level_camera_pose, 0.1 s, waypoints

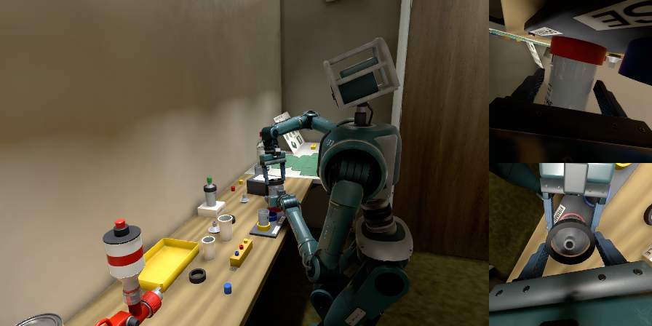R 117 455 1296, 8 98 -15, -90 0 -44, 76. L 120 536 1287, -14 23 96, -99 0 -15, 83. Base. Camera 606, -1 28 96, 100 5 0
R529614574508598485410500456076 L530634572486523596401500485083 B500500500

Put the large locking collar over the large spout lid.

R529616573508598485410501456072 B499499500
